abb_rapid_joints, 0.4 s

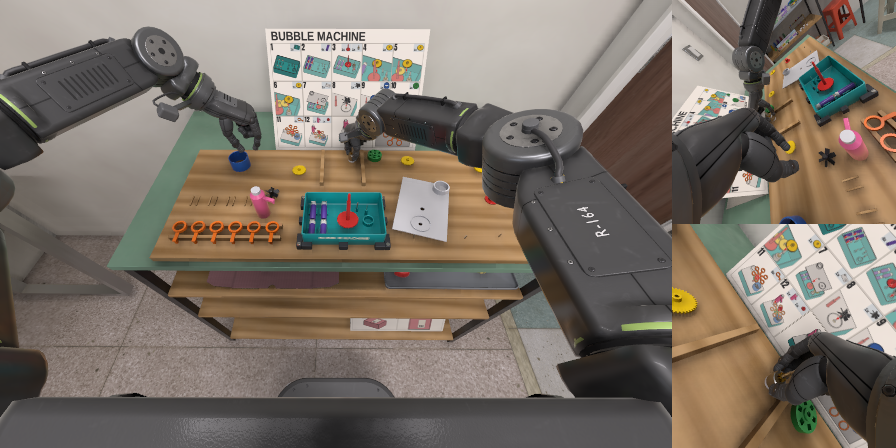R joints 89 10 -113 48 88 -37 27, 707 -44 43, 0 0 -100, 94 34 0, 14, tips 13 25 105, 20 52 106, 5 52 106, -9 34 56, -18 32 50. L joints 96 45 -97 75 124 -64 -55, 588 190 160, 0 -1 -100, -22 98 -1, 7, tips 12 -25 105, 13 -53 105, 5 -37 62, -8 -34 56, -18 -33 50. Torso joints 683. Base. Head 0 54. Camera 128 1 523, 58 0 -82, 0 -100 0
T_ROB_R: MoveAbsJ [88.6,9.5,-112.9,48.5,87.8,-37.3,27.5], vmax, fine, tool0;
T_ROB_R: g_MoveTo 14.3;
T_ROB_R: Set_thumb [12.5,25.0,105.1];
T_ROB_R: Set_index [20.0,52.0,106.1];
T_ROB_R: Set_middle [4.9,51.9,105.6];
T_ROB_R: Set_ring [-8.6,33.7,55.6];
T_ROB_R: Set_little [-18.4,32.4,49.8];
T_ROB_L: MoveAbsJ [95.9,44.9,-96.8,74.9,124.3,-64.4,-55.1], vmax, fine, tool0;
T_ROB_L: g_MoveTo 7.5;
T_ROB_L: Set_thumb [12.4,-24.8,104.6];
T_ROB_L: Set_index [12.7,-53.2,105.4];
T_ROB_L: Set_middle [5.3,-36.5,62.2];
T_ROB_L: Set_ring [-8.0,-33.7,55.9];
T_ROB_L: Set_little [-18.1,-32.9,50.3];
Set_torso [683.1];
Set_base [0.0,0.0,0.0];
Set_head [0.1,54.5];

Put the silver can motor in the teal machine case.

T_ROB_R: MoveAbsJ [91.1,11.4,-113.5,52.7,88.0,-38.0,28.3], vmax, fine, tool0;
T_ROB_R: g_MoveTo 0.0;
T_ROB_R: Set_thumb [14.6,42.0,99.1];
T_ROB_R: Set_index [18.2,42.8,102.4];
T_ROB_R: Set_middle [4.9,44.9,102.6];
T_ROB_R: Set_ring [-8.5,33.7,51.4];
T_ROB_R: Set_little [-16.8,33.2,46.3];
T_ROB_L: MoveAbsJ [95.9,44.9,-96.8,75.0,124.3,-64.5,-55.0], vmax, fine, tool0;
T_ROB_L: g_MoveTo 7.4;
T_ROB_L: Set_thumb [12.2,-24.8,104.6];
T_ROB_L: Set_index [12.8,-53.2,104.9];
T_ROB_L: Set_middle [5.3,-36.6,62.4];
T_ROB_L: Set_ring [-8.0,-33.7,55.4];
T_ROB_L: Set_little [-17.2,-33.1,50.4];
Set_base [0.2,0.1,0.0];
